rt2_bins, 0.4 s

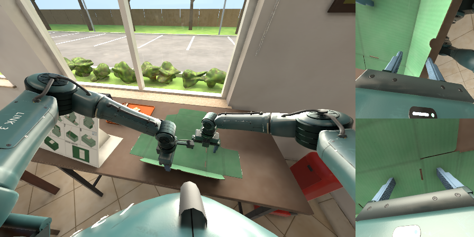R 495 -101 15, 2 0 -100, -13 -99 0, 109. L 376 65 69, 5 -1 -100, -99 11 -5, 62. Base. Head 5 42. Camera 109 8 569, 74 6 -67, 8 -100 0

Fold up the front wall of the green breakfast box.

0 128 128 128 128 128 128 0 165 139 135 128 128 128 117 128 128 128 128 128
